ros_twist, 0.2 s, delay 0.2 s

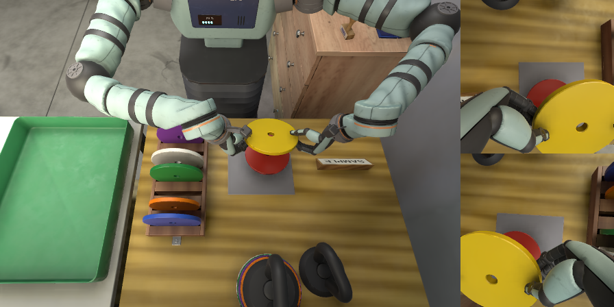R 463 68 158, -59 68 -44, 43 -20 -88, 3, tips 11 33 103, 21 47 105, 5 49 106. L 462 184 158, -55 -72 -43, -42 -21 88, 3, tips 11 -33 103, 19 -48 105, 5 -49 106. Base. Camera 773 9 715, -42 2 -91, 0 100 2

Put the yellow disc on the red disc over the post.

right_twist: {linear: {x: -0.001, y: 0.015, z: -0.049}, angular: {x: -0.07, y: 0.32, z: -0.02}}
right_gripper: {position: 0.000}
right_thumb: {thumb_x: 0.000, thumb_y: 0.000, thumb_z: 0.000}
right_index: {index_x: 0.000, index_y: 0.000, index_z: 0.000}
right_middle: {middle_x: 0.000, middle_y: 0.000, middle_z: 0.000}
left_twist: {linear: {x: -0.001, y: 0.014, z: -0.053}, angular: {x: 0.02, y: 0.32, z: 0.01}}
left_gripper: {position: 0.000}
left_thumb: {thumb_x: 0.000, thumb_y: 0.000, thumb_z: 0.000}
left_index: {index_x: 0.000, index_y: 0.000, index_z: 0.000}
left_middle: {middle_x: 0.000, middle_y: 0.000, middle_z: 0.000}
cmd_vel: {linear: {x: 0.000, y: 0.000}, angular: {z: 0.00}}
